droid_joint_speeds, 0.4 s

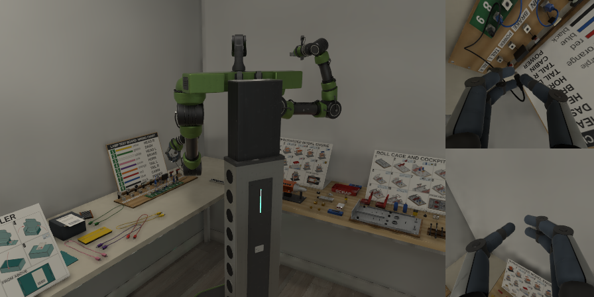R joints 92 78 125 105 -93 114, 298 -549 822, 86 -50 -13, -49 -87 8, 15, tips 0 -16 145, 12 16 147, -12 15 147. L joints -21 26 88 122 88 85, 692 132 171, 44 17 -88, 30 90 32, 5, tips 0 9 145, 12 -17 146, -12 -10 145. Torso joints 604. Base. Camera -1333 750 804, 87 -43 -26, -44 -90 -1

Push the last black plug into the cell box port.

[0.01, 0.00, 0.00, 0.01, 0.00, 0.00, 0.88, 0.000, 0.000, 0.000, 0.000, 0.000, 0.000, 0.000, 0.000, 0.000, -0.01, 0.32, -0.85, -0.13, 0.31, 0.76, 1.00, 0.000, 0.000, 0.000, 0.000, 0.000, 0.000, 0.000, 0.000, 0.000, 0.000, 0.000, 0.000, 0.000]
